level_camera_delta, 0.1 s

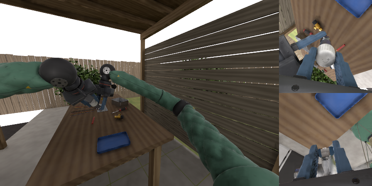R -229 195 507, -23 95 -20, 96 18 -22, 27. L -234 144 443, 4 68 73, -77 49 -41, 33. Camera 461, 0 22 98, 100 0 0

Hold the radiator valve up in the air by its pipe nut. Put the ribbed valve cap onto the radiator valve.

R501498500500500500473 L501501501501526530467
